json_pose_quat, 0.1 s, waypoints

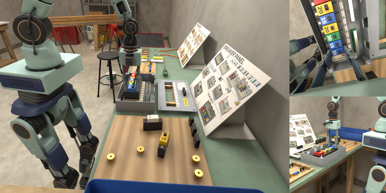R 365 132 82, -1 0 -100, 99 14 -1, 43. Base. Camera 580 -583 486, -17 83 -53, 98 21 1
{"arm": {"position": [0.365, 0.132, 0.082], "rotation": [0.002, -0.654, -0.756, 0.003], "gripper": 0.043}, "base": [0.000, 0.000, 0.000]}

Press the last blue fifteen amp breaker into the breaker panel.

{"arm": {"position": [0.365, 0.132, 0.071], "rotation": [0.002, -0.654, -0.757, 0.002], "gripper": 0.033}, "base": [0.001, 0.000, 0.000]}
